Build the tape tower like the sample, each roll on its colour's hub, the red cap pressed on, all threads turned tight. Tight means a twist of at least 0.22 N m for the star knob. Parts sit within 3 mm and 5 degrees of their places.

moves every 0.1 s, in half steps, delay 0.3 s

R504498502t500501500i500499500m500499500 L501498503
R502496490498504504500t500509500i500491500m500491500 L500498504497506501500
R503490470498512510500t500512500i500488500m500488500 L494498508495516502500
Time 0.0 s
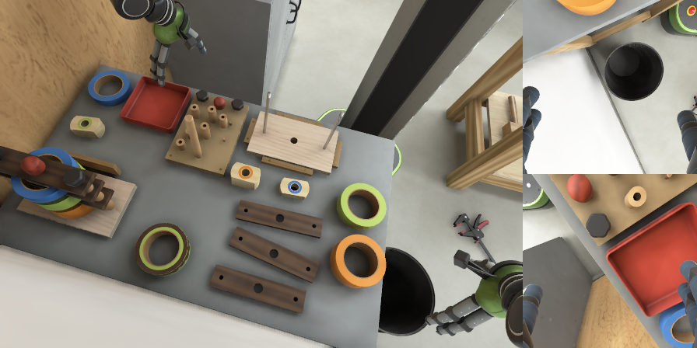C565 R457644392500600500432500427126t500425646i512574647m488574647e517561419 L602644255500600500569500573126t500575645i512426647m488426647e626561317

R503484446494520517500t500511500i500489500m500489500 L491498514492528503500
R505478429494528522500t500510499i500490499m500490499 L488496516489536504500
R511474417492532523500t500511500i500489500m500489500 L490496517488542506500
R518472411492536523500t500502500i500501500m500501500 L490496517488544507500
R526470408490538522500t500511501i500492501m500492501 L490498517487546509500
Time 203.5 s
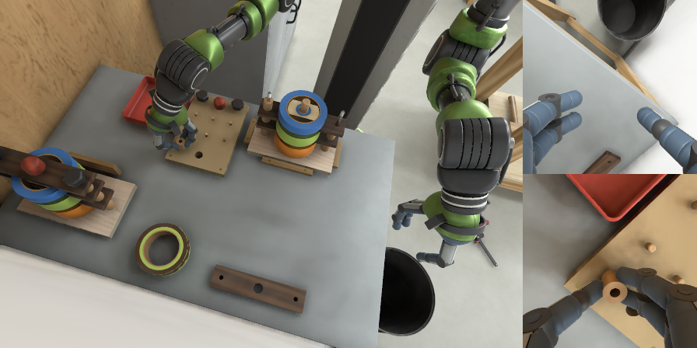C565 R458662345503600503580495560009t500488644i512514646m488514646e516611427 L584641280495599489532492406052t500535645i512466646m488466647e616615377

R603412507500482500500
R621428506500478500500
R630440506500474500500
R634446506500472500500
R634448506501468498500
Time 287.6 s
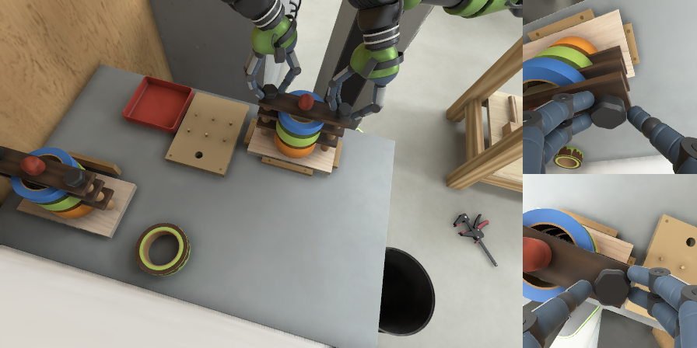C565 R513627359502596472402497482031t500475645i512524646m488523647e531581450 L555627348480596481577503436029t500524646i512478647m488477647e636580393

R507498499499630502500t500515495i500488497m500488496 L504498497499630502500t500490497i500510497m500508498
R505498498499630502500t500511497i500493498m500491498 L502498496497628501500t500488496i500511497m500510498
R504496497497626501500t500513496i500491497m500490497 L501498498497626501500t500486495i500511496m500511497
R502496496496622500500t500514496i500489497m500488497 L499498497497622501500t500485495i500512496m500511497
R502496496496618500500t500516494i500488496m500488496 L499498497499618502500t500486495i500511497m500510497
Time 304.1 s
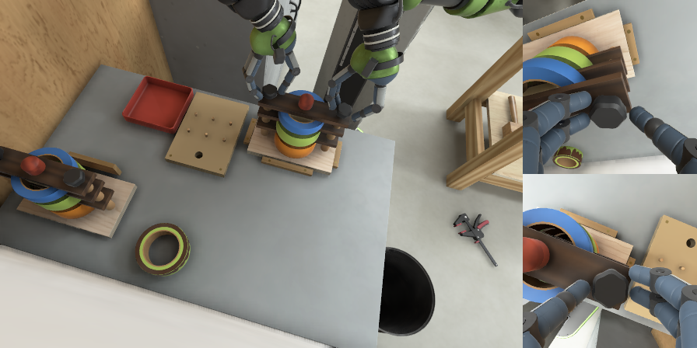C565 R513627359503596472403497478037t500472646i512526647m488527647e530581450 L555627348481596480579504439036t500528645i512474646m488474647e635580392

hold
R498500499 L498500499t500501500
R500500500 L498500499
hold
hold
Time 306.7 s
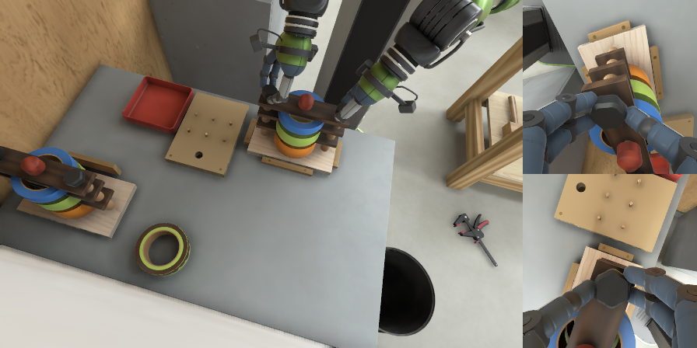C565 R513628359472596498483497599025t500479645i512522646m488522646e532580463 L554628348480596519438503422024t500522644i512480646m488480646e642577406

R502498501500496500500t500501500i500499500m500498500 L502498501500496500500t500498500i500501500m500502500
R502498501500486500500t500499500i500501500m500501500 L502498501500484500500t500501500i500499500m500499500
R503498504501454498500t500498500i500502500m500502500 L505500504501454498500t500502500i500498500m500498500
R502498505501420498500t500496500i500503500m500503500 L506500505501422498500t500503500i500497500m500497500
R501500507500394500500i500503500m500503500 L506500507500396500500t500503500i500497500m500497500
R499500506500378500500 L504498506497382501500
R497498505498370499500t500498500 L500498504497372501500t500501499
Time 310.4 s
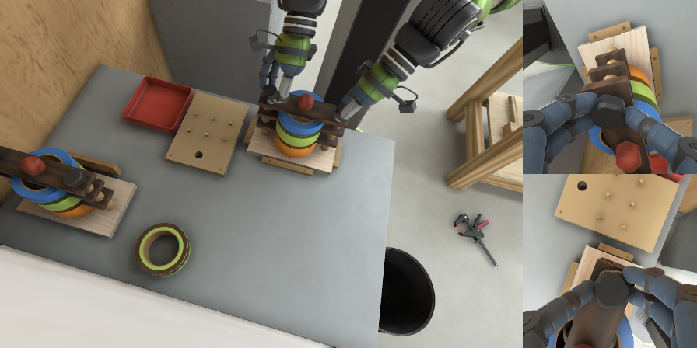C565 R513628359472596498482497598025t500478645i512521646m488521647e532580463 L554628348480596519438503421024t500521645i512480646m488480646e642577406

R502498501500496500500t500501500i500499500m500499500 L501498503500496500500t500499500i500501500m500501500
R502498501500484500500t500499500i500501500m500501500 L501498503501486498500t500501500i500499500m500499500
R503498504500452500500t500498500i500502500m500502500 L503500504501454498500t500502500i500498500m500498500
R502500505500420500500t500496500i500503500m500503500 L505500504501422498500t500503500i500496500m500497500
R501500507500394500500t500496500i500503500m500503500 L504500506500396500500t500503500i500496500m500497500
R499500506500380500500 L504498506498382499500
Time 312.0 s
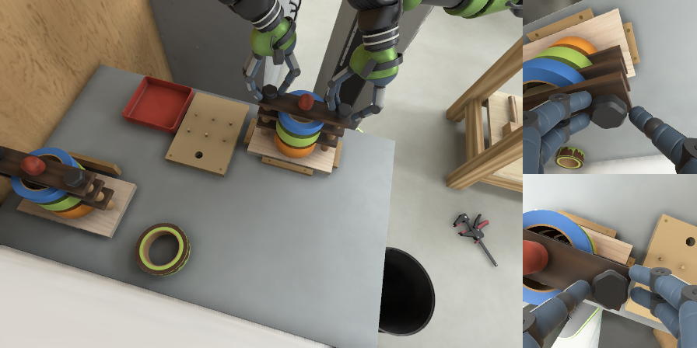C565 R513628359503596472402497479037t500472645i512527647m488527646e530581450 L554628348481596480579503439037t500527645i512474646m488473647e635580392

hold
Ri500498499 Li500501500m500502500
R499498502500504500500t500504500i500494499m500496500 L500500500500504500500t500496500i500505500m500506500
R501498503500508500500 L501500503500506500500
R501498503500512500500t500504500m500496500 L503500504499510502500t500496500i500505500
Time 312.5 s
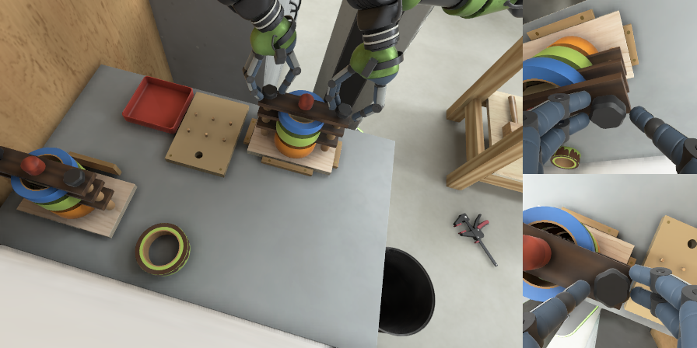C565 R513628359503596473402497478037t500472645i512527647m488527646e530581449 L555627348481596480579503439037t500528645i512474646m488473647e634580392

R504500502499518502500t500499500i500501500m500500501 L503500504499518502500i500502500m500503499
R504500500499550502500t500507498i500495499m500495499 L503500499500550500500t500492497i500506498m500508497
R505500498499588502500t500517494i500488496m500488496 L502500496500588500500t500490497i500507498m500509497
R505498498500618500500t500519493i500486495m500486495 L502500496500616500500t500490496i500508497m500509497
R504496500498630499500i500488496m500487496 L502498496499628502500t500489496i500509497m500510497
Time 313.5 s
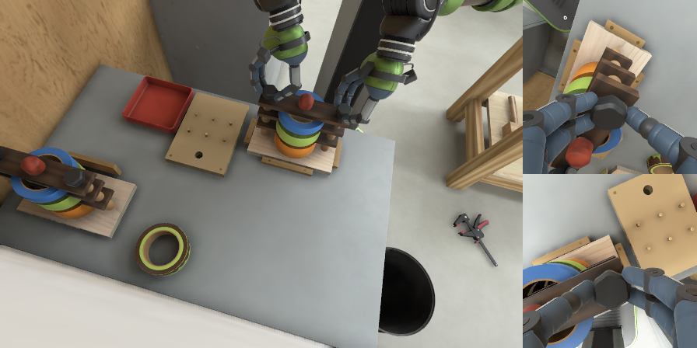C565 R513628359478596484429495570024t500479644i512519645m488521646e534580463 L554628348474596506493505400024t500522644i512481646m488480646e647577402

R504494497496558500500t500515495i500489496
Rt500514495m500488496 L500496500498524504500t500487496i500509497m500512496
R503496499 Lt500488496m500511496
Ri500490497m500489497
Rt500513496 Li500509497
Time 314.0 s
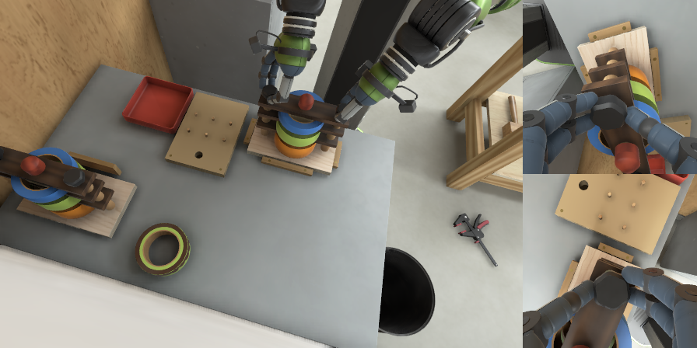C565 R513628359473596498481496598024t500479644i512519646m488521646e532580463 L554628348480596519439503421024t500522644i512481646m488480646e643577406

R502498501500500500500 L500498500500500500500
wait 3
R502498501499496502500t500510496i500491497m500491497 L502498501500496500500t500491498i500507498m500509498
R503496499499488502500t500504499i500497499m500496499 L502498501500488500500t500497499i500503499m500504499
R504496502499458502500t500499500i500501500m500501500 L503498504500458500500t500501500i500499500m500499500
R503496504500424500500t500498500i500502500m500502500 L505498504501426498500t500502500i500498500m500498500
R502498505500396500500t500497500i500502500m500503500 L506500507500398500500t500503500i500497500m500497500
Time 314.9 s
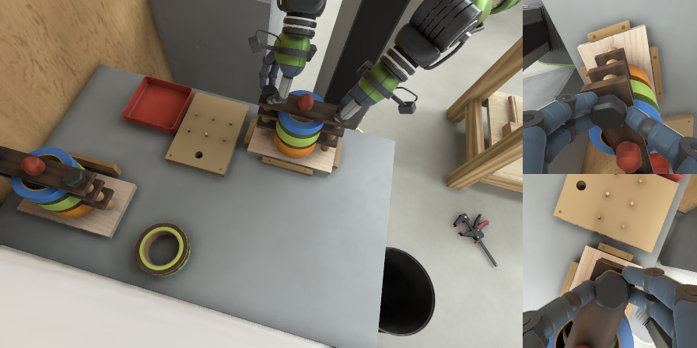C565 R513628359472596498480496598025t500479644i512520646m488522646e532580463 L554628348480596519439503421025t500522644i512480646m488479646e643577406

R499498506498380499500t500497500i500502500m500503500 L504500506498382499500i500497500
R500498504499372497500i500502500 L502498505497374501500
R498496504499368497500m500501500 L501496503497368501500
R497496501499364497500i500502500 L499496502497364501500
R495498502499364497500t500499500i500502500 L496498503498364499500
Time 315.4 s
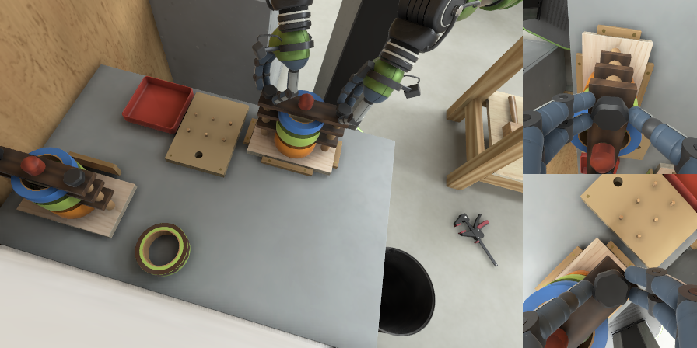C565 R513628359478596484428495570032t500475645i512523646m488525646e535580463 L555628348473596506494504400032t500526645i512477646m488476647e647577401

R495498502499386497500i500502500m500501500 L498498504498386499500i500498500m500498500
R496498503501428498500t500498500i500502500 L498498504499428497500t500501501
R501498503 L501498503501468498500t500502501i500498500m500498500
Rt500499501
hold
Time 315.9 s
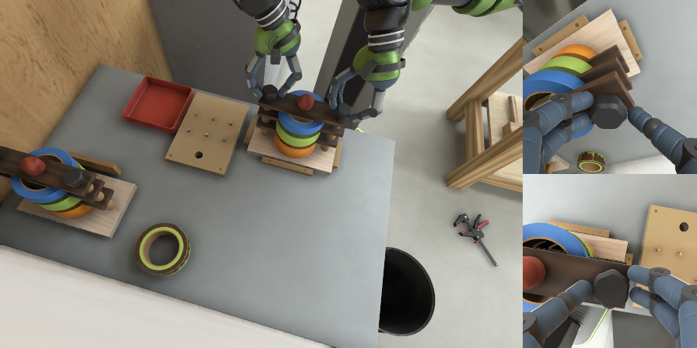C565 R513628359501596472401497486035t500473645i512526646m488526646e531581450 L555628348479596481575503433033t500526644i512475646m488475647e636580393

hold
Li500499500
hold
R500500500500502500500t500506500i500495500m500495500 L499500502500502500500t500495500i500504500m500505500
R499500502500506500500 L501500503500506500500
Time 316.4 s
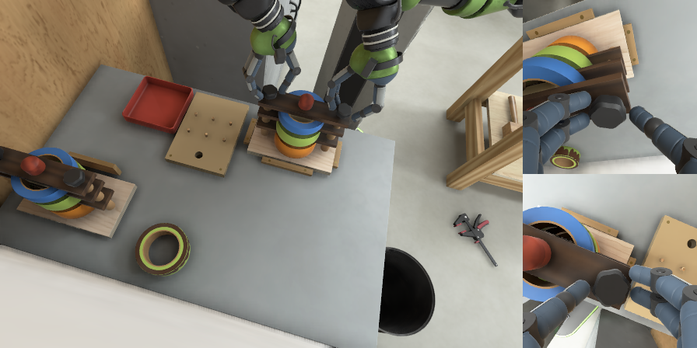C565 R514627360503596473402497478037t500472646i512527646m488527646e530581449 L555628348481596480580503440037t500527645i512474646m488473647e634580392

R501500503499508502500 L503500504499508502500t500495500m500505500
R503498504499510502500t500503499i500499500m500499500 L503498504499510502500t500499500i500500501m500501500
R504498502499532502500t500508497i500496499m500496499 L504500502500532500500t500492497i500505499m500506498
R504500500500570500500t500513495i500492497m500492497 L503500499500570500500t500486495i500509497m500511496
R503500499500606500500m500491497 L502500496500604500500t500491497i500506498m500508498
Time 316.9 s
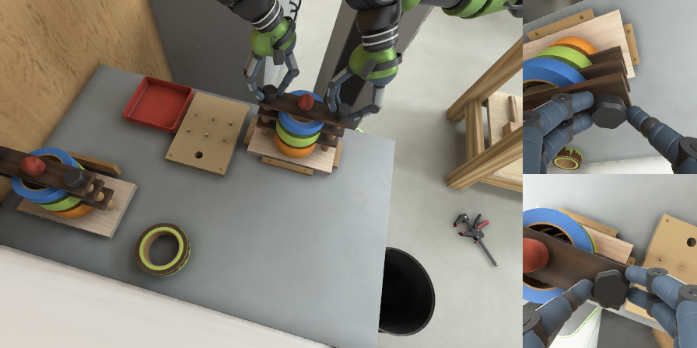C565 R513628359502596473402497481029t500476646i512522646m488523646e530581450 L555628348480596480578503437029t500523646i512477646m488477647e635580393

R504498497498628499500t500513496i500491498m500490497 L502498496500624500500t500491497i500505498m500508498
R504498497497632501500t500514495i500491498m500489497 L501498498499630502500t500490497i500506498m500508498
R504498497497630501500t500515495 L501498498499628502500t500489496i500507498m500509497
R502498496497624501500t500514495 L498498499499624502500t500487495i500509497m500511496
R502496496496620500500t500513496m500490498 L498498499499620502500
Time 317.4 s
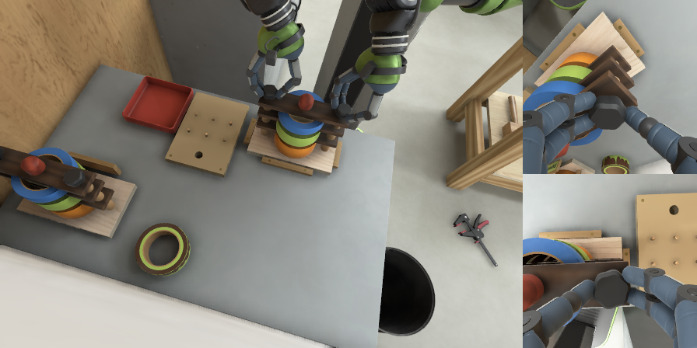C565 R514628359486596477408496540024t500479645i512520646m488521646e534581461 L554628348473596496530504405026t500522644i512479646m488479646e645577399

R500496496496612500500 L498498499496612503500t500486495i500508498m500510497
R502496496496580500500t500511497i500492498m500491498 L498496499496580505500t500485495
R501496498496544500500i500493498 Lt500484494i500509497m500511496
Rt500508497m500492497 L500496500t500484494i500510497m500512496
Rt500507498i500494498m500493498 Lt500484495
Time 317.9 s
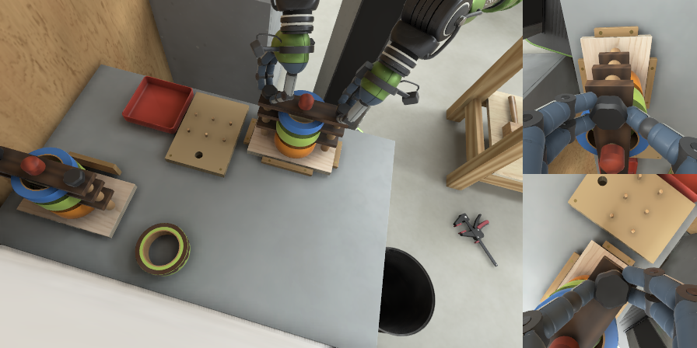C565 R513628359473596496471496596024t500480645i512521646m488522646e532580463 L554628348479596518448504415025t500522644i512480646m488480646e643577406

Rt500505498i500495498m500494498 Lt500485495
Rt500505499m500493498
R500498500500500500500
Rt500506498i500494498m500492498 Lt500487496i500509498m500511497
L503494504
Lm500510497
Lt500488496i500508497
Lt500489496i500506497m500508497
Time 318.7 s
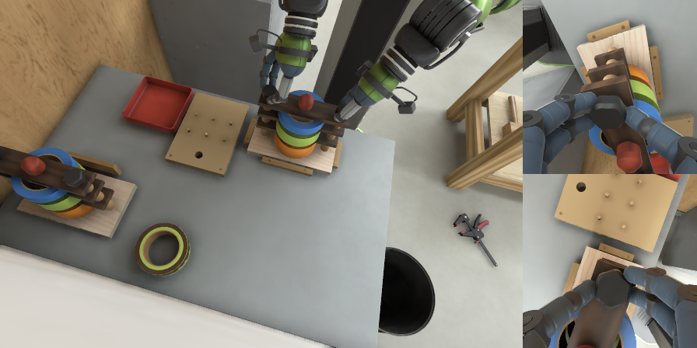C565 R513628358472596498483497599025t500480645i512522646m488523646e532580463 L554628348480596519438503421025t500522645i512479646m488479646e642577406

Lt500490497i500505498m500507498
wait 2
R501498503500496500500t500503499i500497499m500496499 L503496504500498500500t500495499i500503500m500504499
R501498503500488500500t500499500i500499500m500499500 L503496504500488500500t500499500i500501500m500501500
R502498505500456500500t500498500i500501500m500502500 L505496504501458498500t500501500i500499500m500499500
R501498507500424500500t500497500i500503500m500503500 L506498505503426499500t500502500i500497500m500497500
R500500509500394500500t500496500i500504500m500504500 L506498507501398498500t500503499i500496499m500496499
R501500507501380498500m500503500 L506500507500382500500i500497500
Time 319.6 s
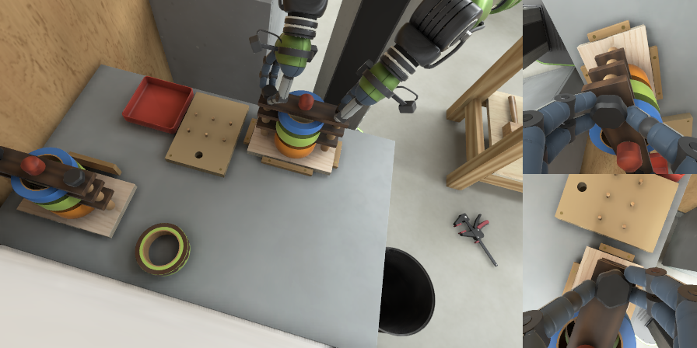C565 R513628358472596497480497598027t500479645i512523646m488524647e532580463 L554628348479596518441503419027t500523645i512479646m488479647e644577406

R499498506501370498500i500501500m500501500 L502498505497372501500m500498500
R498498504499366497500 L501498503497368501500
R496498503498362499500t500499500 L499496502497366501500
R495498502498362499500t500498500i500501500 L496496503498364499500m500499500
R496498503501384498500 L496498503498386499500i500499500
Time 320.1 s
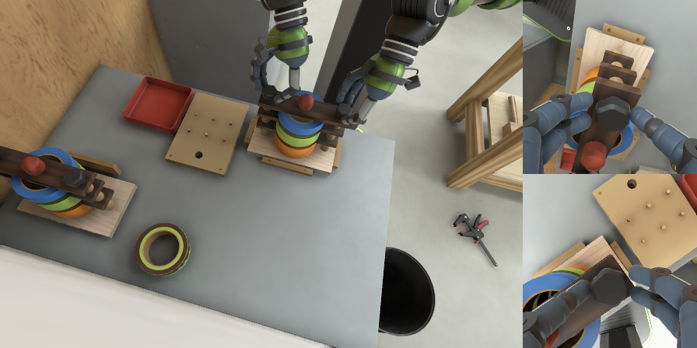C565 R513628359481596480417496556035t500474645i512526646m488527647e535580461 L555628349473596501512504401035t500527645i512475646m488475646e647577399

R497498501501426498500 L498498504499428497500t500501501i500498500
R501498503 Lm500499500
hold
hold
hold
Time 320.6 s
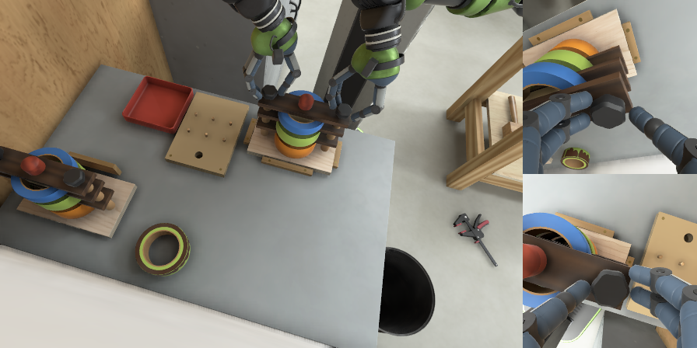C565 R513628359503596472402497480037t500472645i512527646m488527647e530581449 L555628348480596480578503438036t500527645i512474646m488474646e635580392

hold
hold
L498502499
L498502499
hold
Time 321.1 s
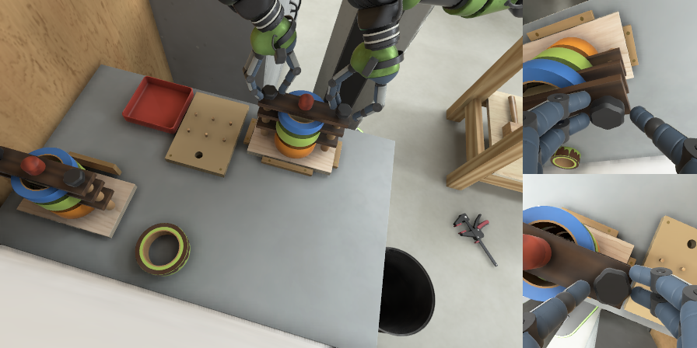C565 R513628359503596472402497478037t500472645i512527646m488527647e530581449 L555627349481596480579503439037t500528646i512473646m488474646e635580392

hold
hold
hold
R500500500500504500500t500503500i500496500m500496500 L501498503499502502500t500496500i500503500m500504500
R500500500500508500500t500504500i500495500m500495500 L501498503499506502500t500495500i500504500
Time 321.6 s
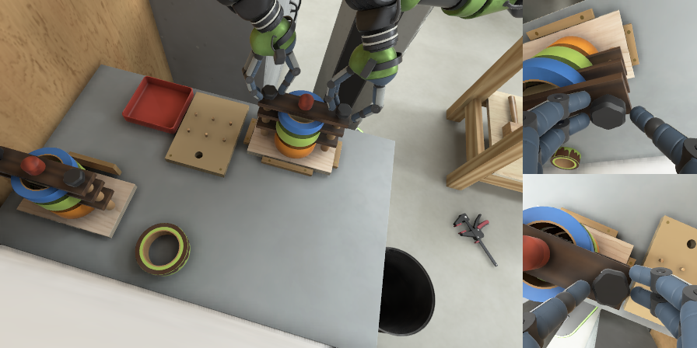C565 R513628359503596472402497478037t500472645i512527646m488527647e530581449 L555628348481596480579503439037t500528646i512473646m488473646e634580392

R502498501500510500500m500495500 L503498504499510502500t500495500m500504500
R504498502500518500500t500501500i500499500m500499500 L504500502500518500500t500496500i500504500m500504500
R504498502500550500500t500507498i500495498m500494498 L503500499500550500500t500496499i500501500m500502500
R504500500500590500500t500516495i500488497m500488496 L502500496500588500500t500490496i500506498m500507498
R504498500499620502500t500522491i500483494m500482494 L502498496500618500500t500487495i500508497m500509497
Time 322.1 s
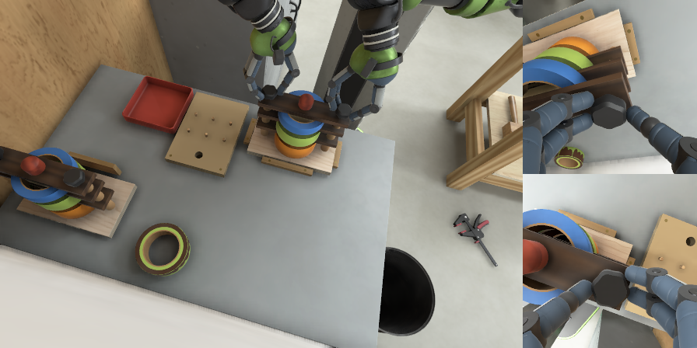C565 R513628359502596472401497484029t500476645i512522646m488523647e531581450 L555628348480596481576503435029t500523646i512477646m488477646e636580393

R505498498499632502500t500520492i500485495m500485495 L503498499499628502500t500489496
R505498498497630501500t500518493i500486496m500486496 L501498498497628501500t500489496i500508498m500509497
R504498497497628501500t500516494i500488496m500488496 L500498500499626502500t500486495i500509498m500511497
R502498496496624500500t500515495 L498498499497622501500m500510497
R502498496496620500500t500514496i500489497m500489497 L498496499498618504500
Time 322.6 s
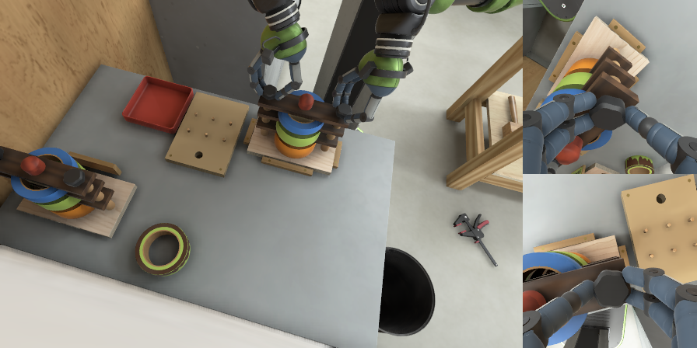C565 R513628359481596481418495557024t500479644i512520646m488520646e535580462 L554628348473596501511505401025t500522645i512479645m488479646e647577400

R502496496496598500500 L496496498497596505500t500486495i500507498
R502496496496562500500t500513496i500490497m500490497 L498496499498560504500
Rt500512496 L500496500498528504500t500487496m500508497
Rt500510497i500491497m500491497 L499496502t500492498i500503500m500505499
Rt500508498i500492498 Li500503499
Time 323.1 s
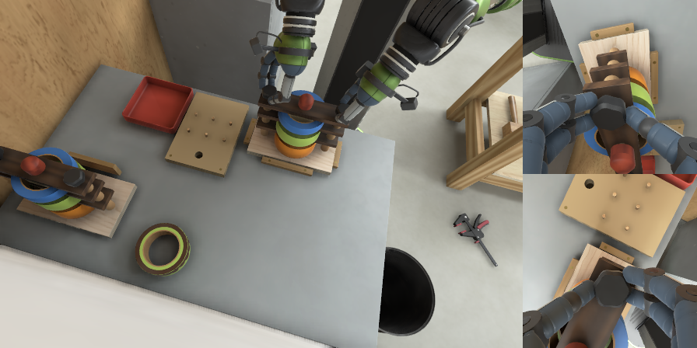C565 R513628358472596498480496598024t500479644i512521646m488521646e532580463 L554628348480596519440503420025t500522645i512480645m488480646e643577406

Rt500507498m500492498 Lt500491497i500505499m500506498
Rt500505498i500494498m500494498 Lt500493498i500505499m500505499
R502498501500496500500t500502499i500498499m500498499 L501498503500496500500t500498499i500502499m500502499
R501498503500486500500t500499500i500501500m500501500 L501498503500488500500t500501500i500499500m500499500
R500498504501456498500t500498500i500502500m500502500 L503498504501458498500t500502500i500498500m500498500
R501500507501424498500t500497500i500502500m500503500 L504498506501424498500t500503500i500496500m500497500
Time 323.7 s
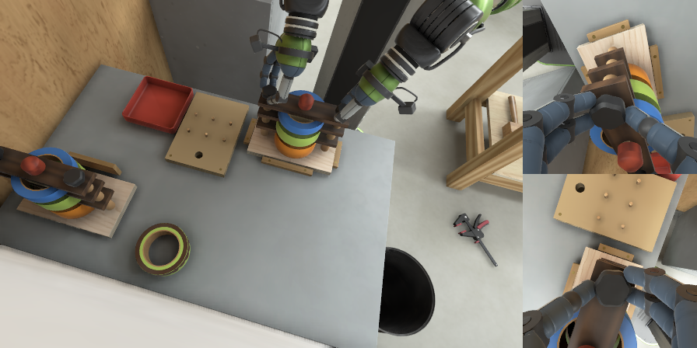C565 R513628358472596499484497599026t500479645i512522646m488522646e532580462 L554628348480596520438503422026t500522645i512479646m488479646e642577406

R501500507501396498500t500496500i500503500m500503500 L506498507500398500500t500503500m500497500
R501500507500382500500 L504500506497384501500
R500498504498374499500 L503498504497376501500t500501500
R498498504498368499500m500501500 L499498502497370501500
R496498500499364497500t500499500i500501500m500501500 L499498502499366502500
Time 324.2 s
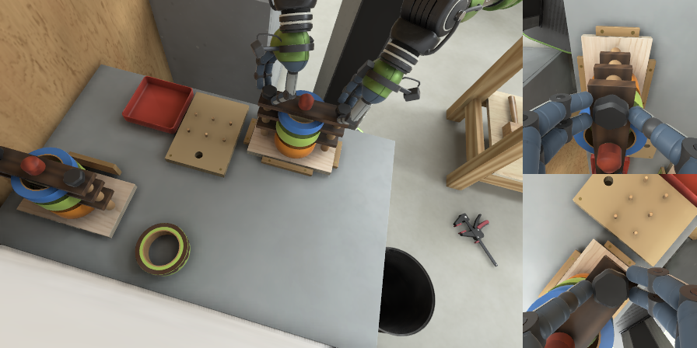C565 R513628359476596486437496578033t500474645i512525647m488525647e534580465 L555628348474596509483504401034t500527645i512475646m488475646e648576403

R495498502499360497500 L496498503500364500500m500499500
R495496502501380498500t500499501 L498498504500382500500
R498496504501422498500t500499501 L498496504499424497500t500501500i500499501m500499500
R501498503 Lm500499500
L503498504501490498500
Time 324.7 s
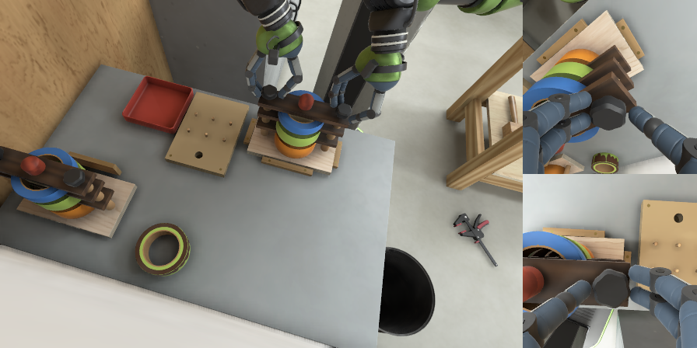C565 R513628359498596472400496494036t500473645i512526647m488526647e532581453 L555628348477596483569504428035t500527645i512474646m488474647e638579393

hold
hold
hold
hold
R498500499500504500500t500506500i500495500m500495500 L500500500500504500500t500496500i500505500m500505500
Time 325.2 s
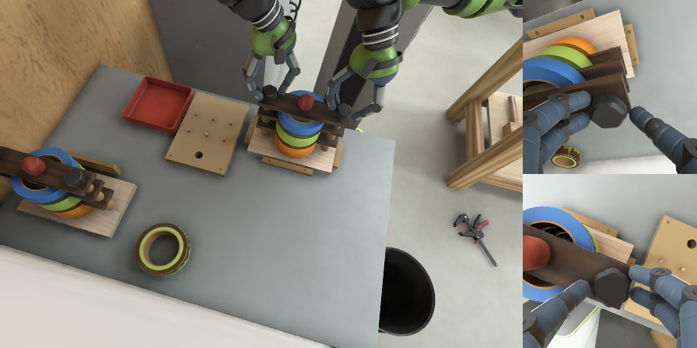C565 R513628360503596472402497478037t500472646i512526647m488526647e530581449 L555628349481596480580503440037t500528645i512473647m488473647e635580392

R499500502500506500500 L500500500500508500500
R501498503500510500500i500495500m500495500 L502500501500510500500t500496500i500505500m500505500
R504498502500518500500t500503499i500498500m500498500 L502498501500518500500i500503499m500502499
R504498500500552500500t500508497i500495498m500495498 L502500501500550500500t500491497i500508497m500507498
R504500500499590502500t500502499i500499500m500499500 L503500499500588500500t500484494i500514495m500513496
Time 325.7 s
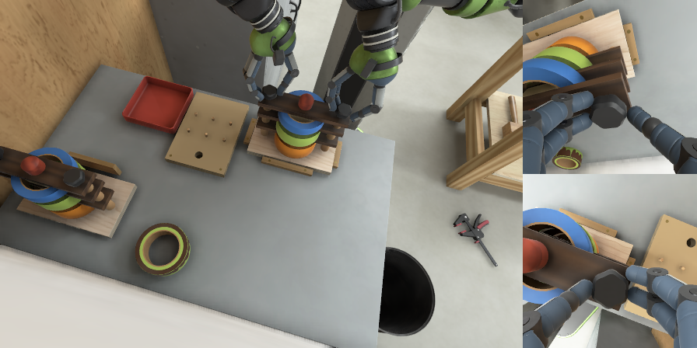C565 R513628359502596473402497481029t500476646i512522647m488522647e530581450 L554628348480596481578503437030t500524645i512477647m488477647e635580392

R505498498499620502500i500499500 L502500496500618500500
R505498498499632502500t500503499i500499500m500499500 L502498496499630502500t500484494i500513496m500513496
R504498497497632501500t500508498i500495499m500495499 L502498496499630502500
R502498496497628501500t500512496i500491497m500491497 L501498498499628502500t500485495i500512497m500512496
R502498496496624500500m500491497 L499498497499624502500i500511497
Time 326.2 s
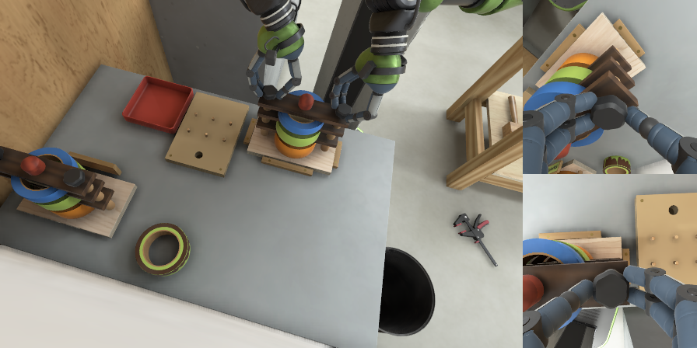C565 R513628359485596478409496540028t500477645i512522647m488522647e534581460 L554628348473596496529504404025t500522644i512480646m488480646e645578398

R502498496496620500500t500511497 L498498499498620504500
R502498496496598500500t500510497i500494498m500493498 L497496496497598505500
R502498496496562500500 L498496499497562505500t500486495i500509497m500510497
Lt500487496
Rt500509498i500493498 Lm500510497
